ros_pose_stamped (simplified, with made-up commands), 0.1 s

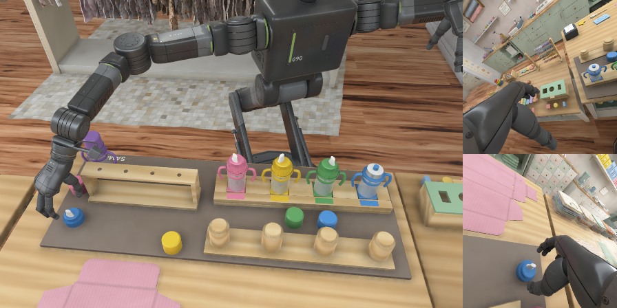R 346 -808 88, 0 0 -100, 62 -78 0, 65, tips 15 7 124, 24 86 126, 7 87 126, -10 40 66, -21 39 59. L 373 243 352, 0 0 -100, -100 0 0, 96, tips 15 12 123, 21 -106 124, 4 -106 125, -13 -107 122, -28 -104 102. Base. Camera 1028 -556 855, -67 20 -71, 30 95 -1
right_pose: {position: {x: 0.3461, y: -0.8084, z: 0.0878}, orientation: {x: -0.944, y: -0.329, z: 0.001, w: 0.001}}
right_gripper: {position: 0.0647}
right_thumb: {thumb_x: 0.0146, thumb_y: 0.0069, thumb_z: 0.1243}
right_index: {index_x: 0.0238, index_y: 0.0865, index_z: 0.1255}
right_middle: {middle_x: 0.0068, middle_y: 0.0868, middle_z: 0.1256}
right_ring: {ring_x: -0.0101, ring_y: 0.0403, ring_z: 0.0659}
right_little: {little_x: -0.0211, little_y: 0.0392, little_z: 0.0593}
left_pose: {position: {x: 0.3732, y: 0.2431, z: 0.3521}, orientation: {x: 0.707, y: -0.707, z: -0.001, w: 0.000}}
left_gripper: {position: 0.0960}
left_thumb: {thumb_x: 0.0151, thumb_y: 0.0120, thumb_z: 0.1231}
left_index: {index_x: 0.0211, index_y: -0.1057, index_z: 0.1242}
left_middle: {middle_x: 0.0040, middle_y: -0.1062, middle_z: 0.1253}
left_ring: {ring_x: -0.0125, ring_y: -0.1069, ring_z: 0.1215}
left_little: {little_x: -0.0281, little_y: -0.1044, little_z: 0.1022}
base: {forward: 0.0000, left: 0.0000, turn_left: 0.000}

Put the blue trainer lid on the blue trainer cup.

right_pose: {position: {x: 0.3462, y: -0.8083, z: 0.0657}, orientation: {x: -0.944, y: -0.329, z: 0.001, w: 0.001}}
right_gripper: {position: 0.0648}
right_thumb: {thumb_x: 0.0147, thumb_y: 0.0067, thumb_z: 0.1243}
right_index: {index_x: 0.0238, index_y: 0.0868, index_z: 0.1255}
right_middle: {middle_x: 0.0068, middle_y: 0.0870, middle_z: 0.1256}
right_ring: {ring_x: -0.0102, ring_y: 0.0404, ring_z: 0.0654}
right_little: {little_x: -0.0215, little_y: 0.0392, little_z: 0.0586}
left_pose: {position: {x: 0.3732, y: 0.2430, z: 0.3521}, orientation: {x: 0.707, y: -0.707, z: -0.002, w: 0.001}}
